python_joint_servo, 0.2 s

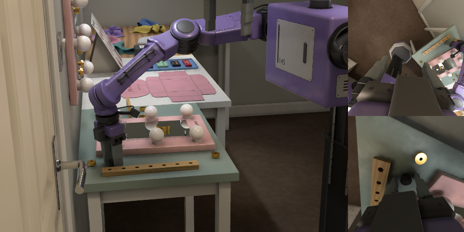R joints 89 11 52 43 -37 -82 29, 632 -175 17, -7 -3 -100, 33 -94 0, 47. L joints 154 40 59 99 94 123 -146, 420 180 454, 0 0 -100, 46 -89 0, 94. Torso joints 766. Base. Camera 968 1364 662, -31 -90 -31, -94 33 -2
right.servo_j([1.549, 0.189, 0.914, 0.744, -0.652, -1.428, 0.514])
right.gripper.move(0.047)
left.servo_j([2.686, 0.699, 1.023, 1.721, 1.646, 2.142, -2.551])
left.gripper.move(0.094)
torso.move(0.766)
base.move(0.000, 0.000, 0.000)

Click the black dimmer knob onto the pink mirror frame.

right.servo_j([1.549, 0.190, 0.912, 0.748, -0.654, -1.424, 0.515])
right.gripper.move(0.007)
